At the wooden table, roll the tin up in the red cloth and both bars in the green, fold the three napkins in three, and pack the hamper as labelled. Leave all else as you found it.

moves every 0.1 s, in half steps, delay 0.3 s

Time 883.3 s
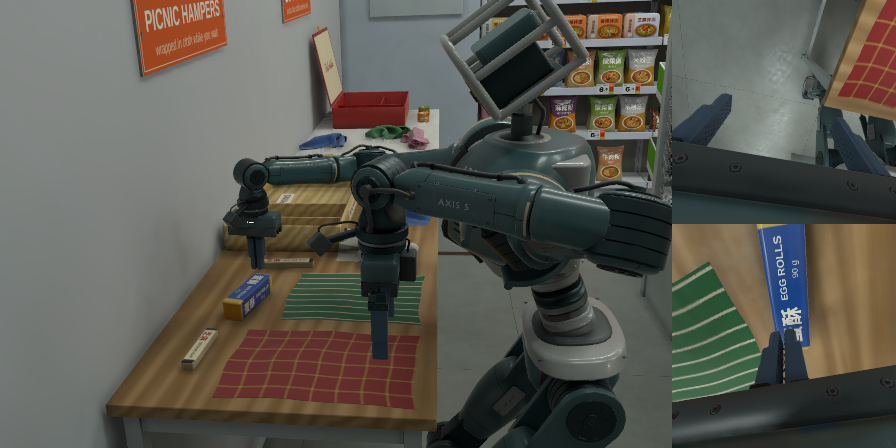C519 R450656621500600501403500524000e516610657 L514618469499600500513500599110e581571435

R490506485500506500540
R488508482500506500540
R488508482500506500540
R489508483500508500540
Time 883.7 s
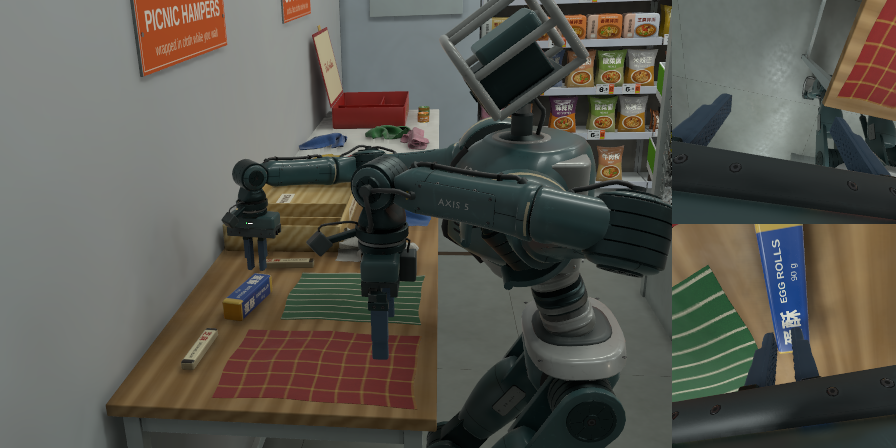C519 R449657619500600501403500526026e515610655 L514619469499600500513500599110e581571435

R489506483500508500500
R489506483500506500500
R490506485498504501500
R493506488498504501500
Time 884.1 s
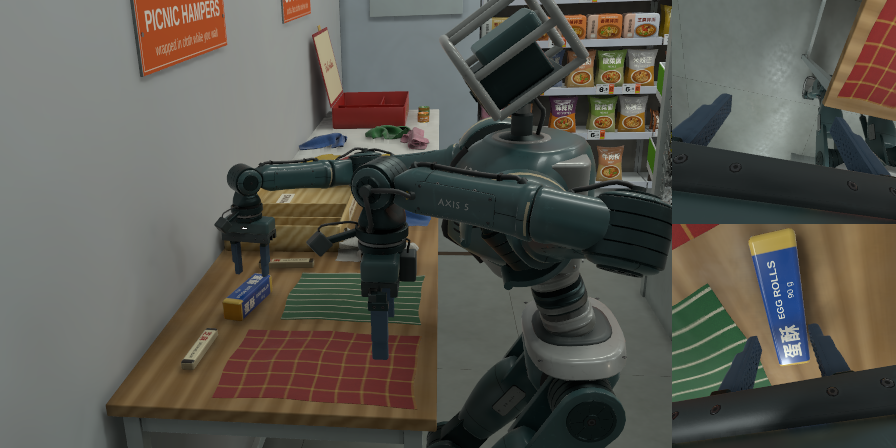C519 R447658616500600501405500531062e513611650 L514619469499600500513500599110e581571435

R494504492500504500500
R495502494
hold
hold
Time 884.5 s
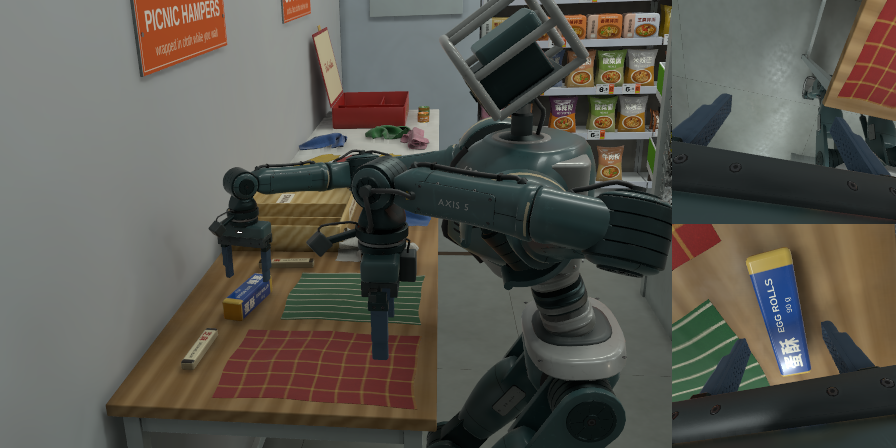C519 R445660612500600500406500534080e512611647 L514619469499600500513500599110e581571435

hold
R500504500
R500508500
R500512500
R500512500
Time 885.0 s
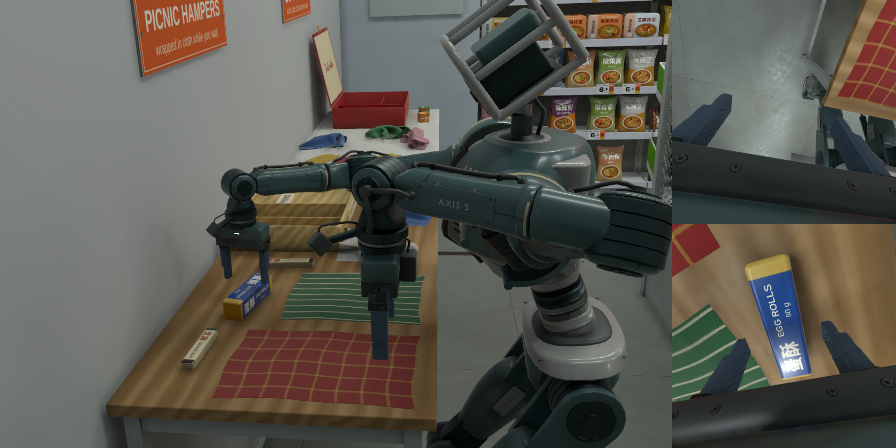C519 R444660612500600501406500534080e511611647 L514619469499600500513500599110e581571435

R500512500
R500512500
R500514500
R500514500
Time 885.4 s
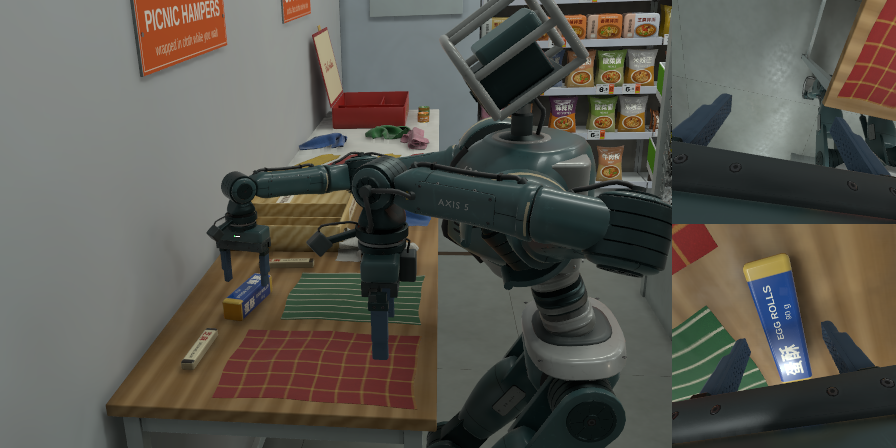C519 R444662612500600501406500534080e511612646 L514619469499600500513500599110e581571435

R500512500
R500510500
R500512500
R500512500
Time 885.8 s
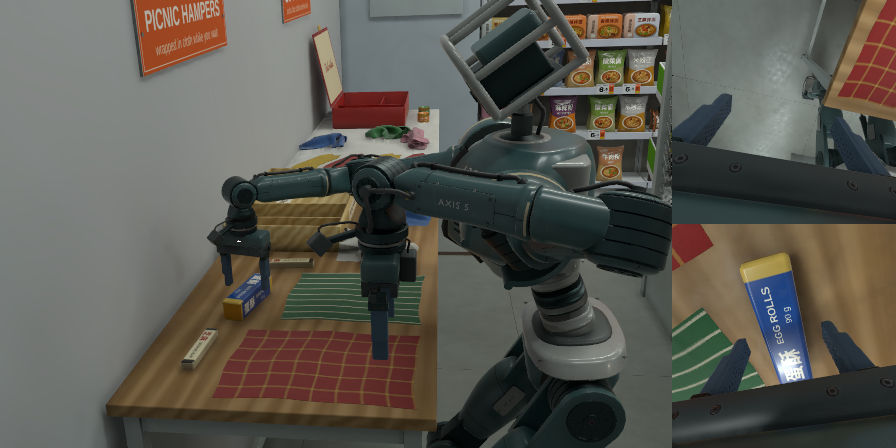C519 R444665612500600501406500534080e512613646 L514619469499600500513500599110e581571435

R500512500
R500512500
R500512500
R500512500
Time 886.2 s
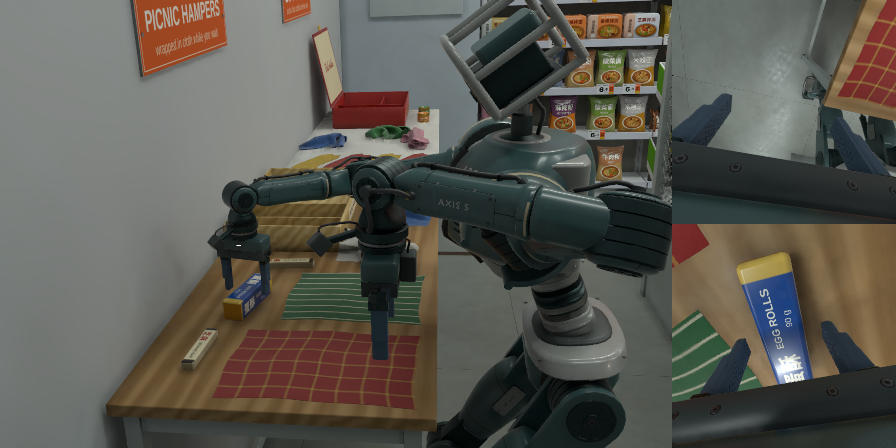C519 R444667612500600501406500534080e512614646 L514619469499600500513500599110e581571435

R500512500
R500512500
R500512500
R500510500
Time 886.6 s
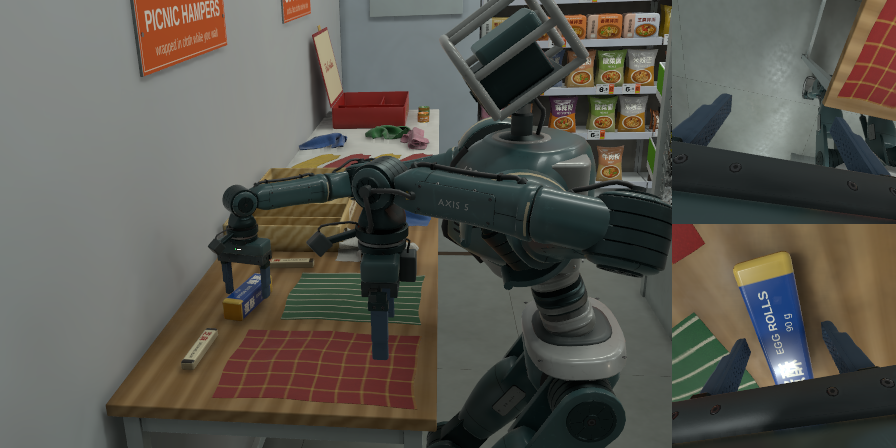C519 R444669612500600500406500534080e512616646 L514619469499600500513500599110e581571435

R500510500
hold
hold
R500500500
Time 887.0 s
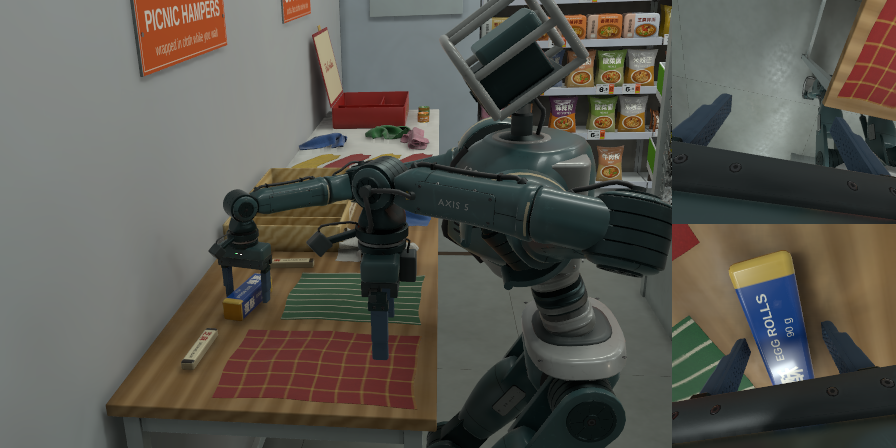C519 R444672612500600501406500534080e512617645 L514619469499600500513500599110e581571435

hold
R500500500500500500496
hold
R500500500500500500496
hold
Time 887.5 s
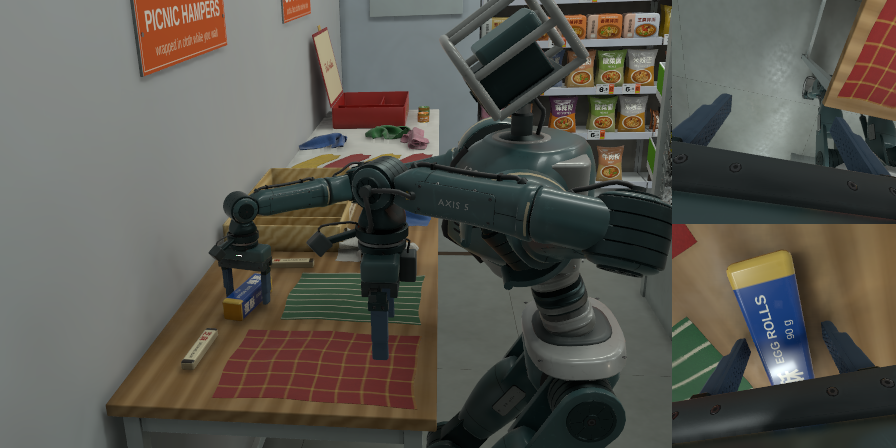C519 R444672612500600501406500534077e512617645 L514619469499600500513500599110e581571435

R500500500500500500496
hold
R500500500500500500496
hold
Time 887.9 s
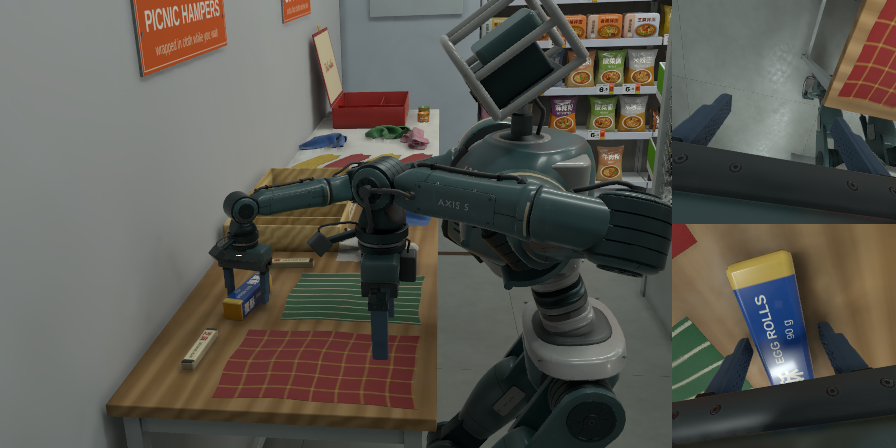C519 R444672612500600501406500534069e512617645 L514619469499600500513500599110e581571435

R500500500500500500496
hold
R500500500500500500496
hold
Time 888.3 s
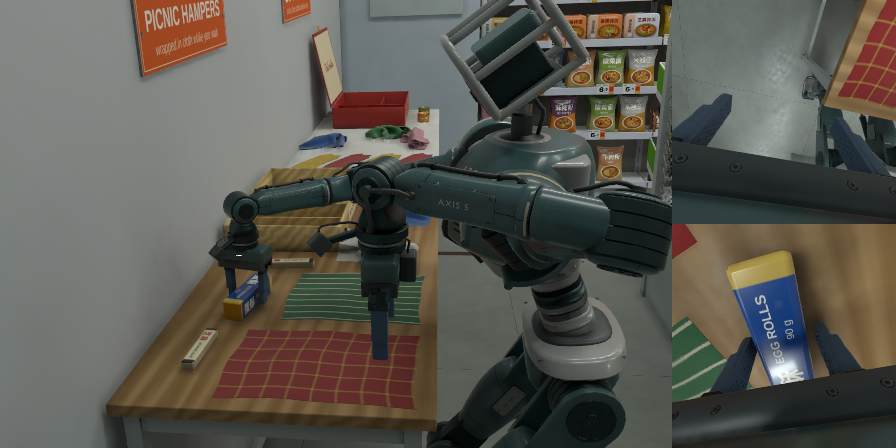C519 R444672612500600501406500534061e512617645 L514619469499600500513500599110e581571435

R500500500500500500496
hold
R500500500500500500496
hold
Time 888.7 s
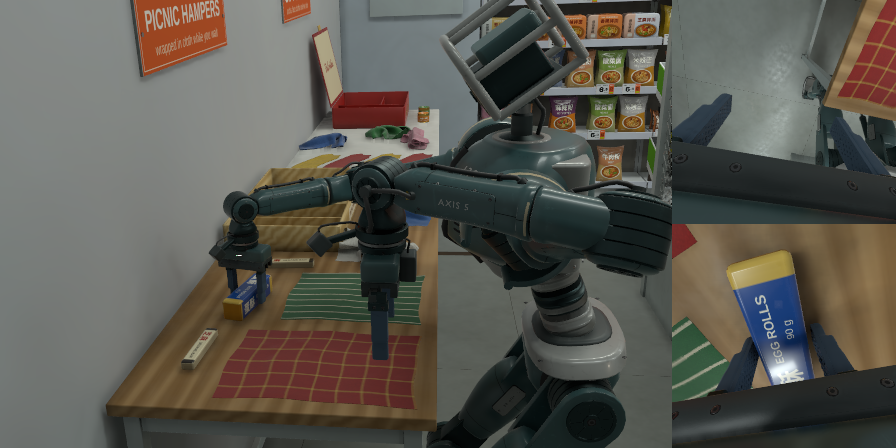C519 R444672612500600501406500534053e512617645 L514619469499600500513500599110e581571435

R500500500500500500496
hold
R500500500500500500496
hold
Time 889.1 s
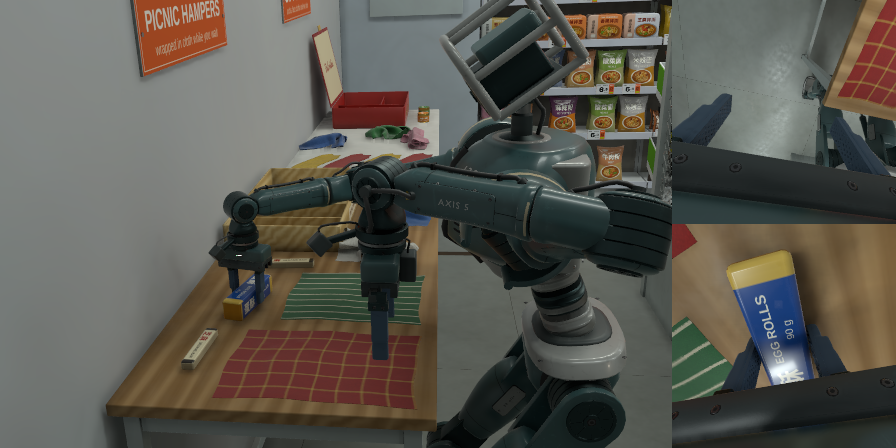C519 R444672612500600501406500534046e512617645 L514619469499600500513500599110e581571435

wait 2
R502482499
R505462493
R513446477
R523448459500496500500e495476504
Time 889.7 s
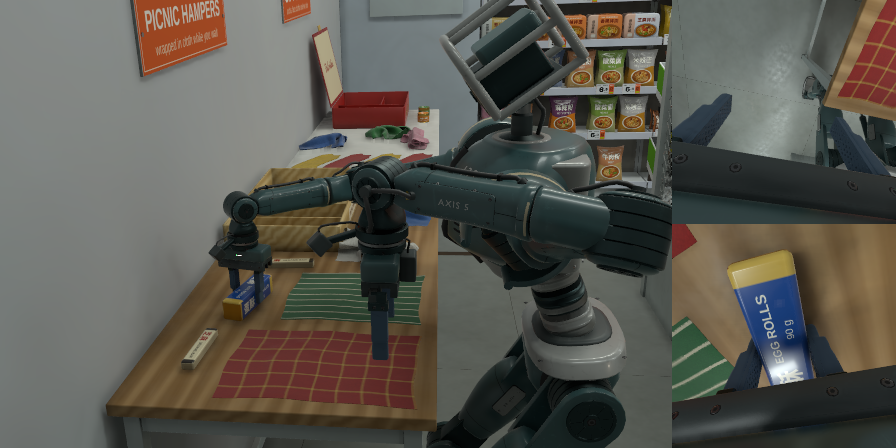C519 R444672612500600501406500534046e512616646 L514619469499600500513500599110e581571435

R533466441500494500500
R539486431500492500500
R542498424499492498500
R540500425499492498500
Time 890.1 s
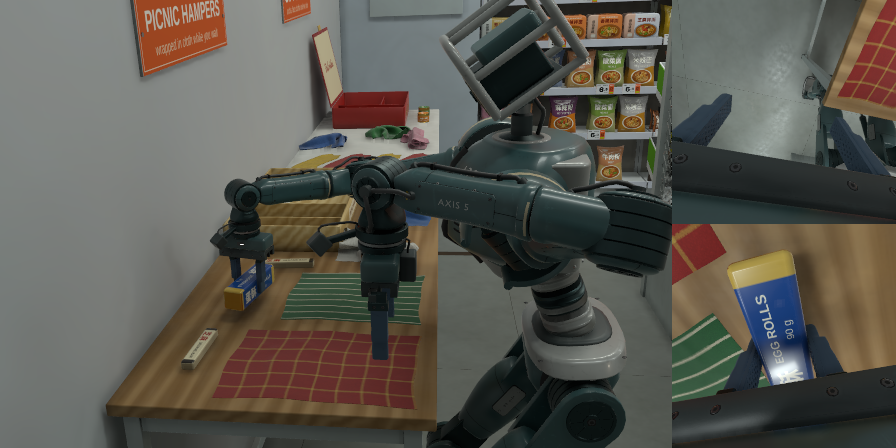C519 R448662606499600501405499533046e512613646 L514619469499600500513500599110e581571435

R539500426500492500500
R540500425500492500500
R540500425499492498500
R540500425499492498500
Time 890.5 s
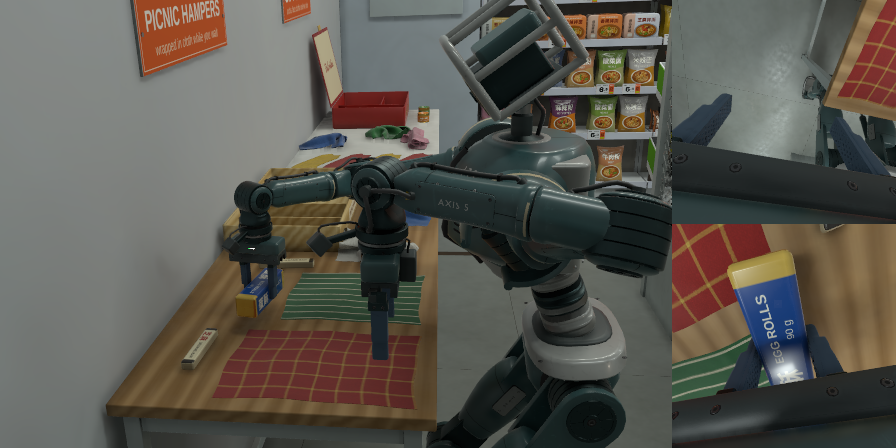C519 R456662590500600500404499527046e510615642 L514619469499600500513500599110e581571435

R540500425500492500500
R540500425500492500500
R540500425500492500500
R540500425500492500500
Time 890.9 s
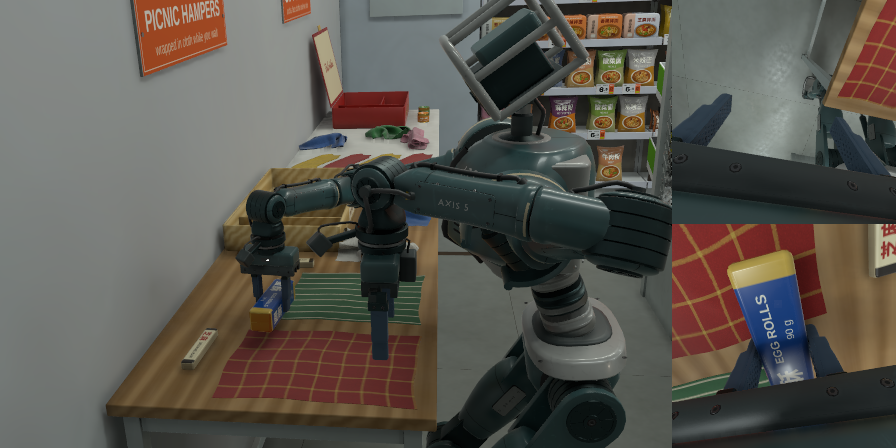C519 R464662575500600500402500522046e509617634 L514619469499600500513500599110e581571435

R540500425500490500500e496498450
R538506429499492498500e497500448
R530520441499494498500e502506458
R521534458
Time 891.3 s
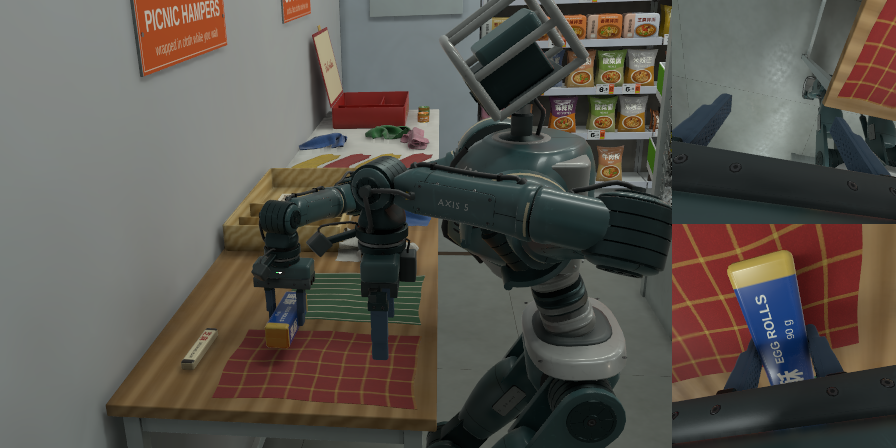C519 R474662557499600501401499515046e508617624 L514619469499600500513500599110e581571435

R510538477
R504530489
R500516497
hold
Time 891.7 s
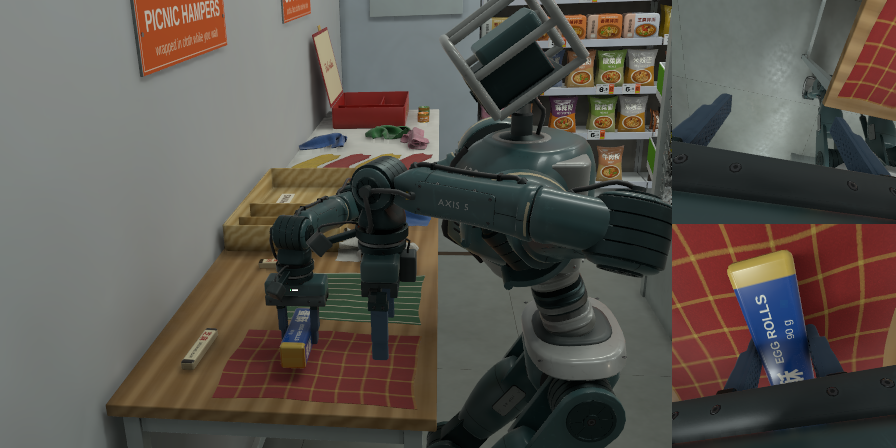C519 R478667548500600500401500512046e509620617 L514619469499600500513500599110e581571435

R500500500
hold
hold
R500500500
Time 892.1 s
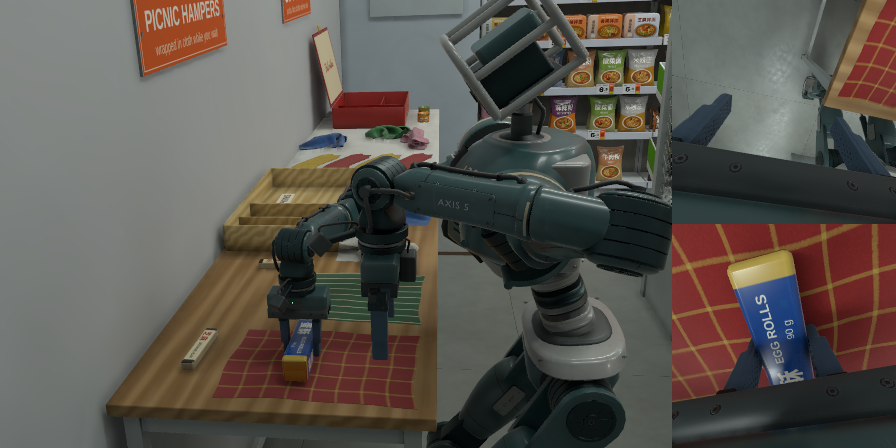C519 R479670547500600500401500512046e509621616 L514619469499600500513500599110e581571435

R500502500
R500504500
R500506500
R500508500
R500508500
R500506500
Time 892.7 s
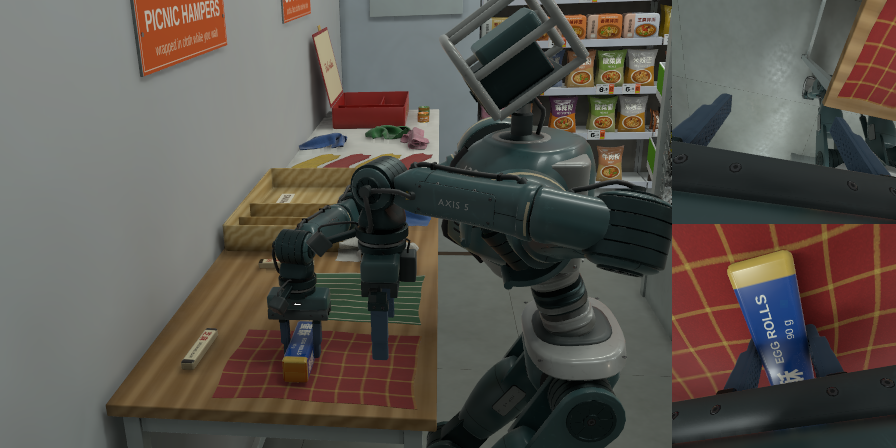C519 R479671547500600500401500512046e509621616 L514619469499600500513500599110e581571435

R500500500
hold
hold
hold
hold
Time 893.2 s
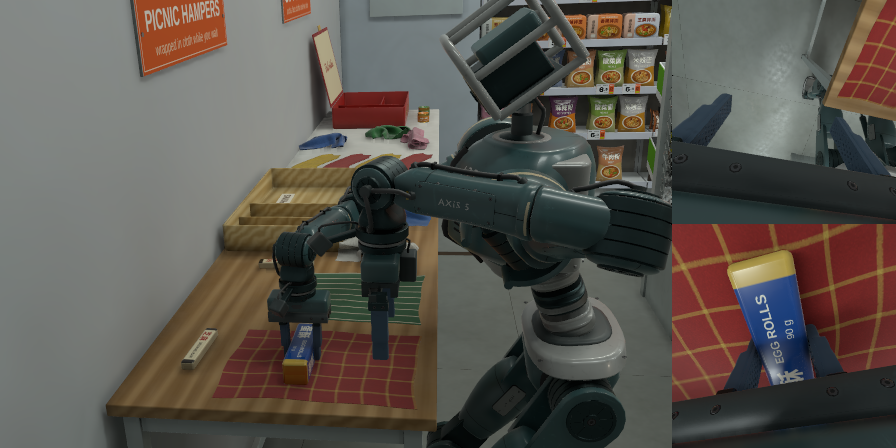C519 R478672547500600500401500512046e510622616 L514619469499600500513500599110e581571435

hold
R500500500500500500516
hold
hold
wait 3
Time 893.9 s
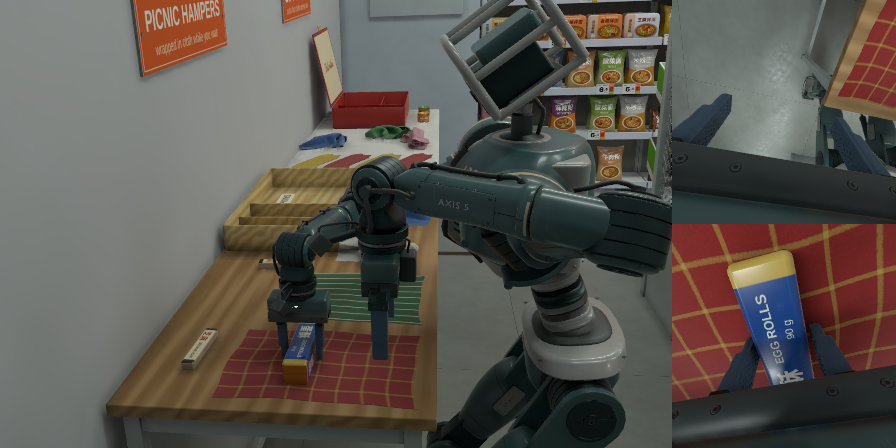C519 R478672547500600500401500512062e510622616 L514619469499600500513500599110e581571435

R501492502 L491506507500508500460
R501482502 L478514515500518500460
R498470501 L466522524500526500460
R497464502 L457526529500532500460
R497462502 L454528532500536500460
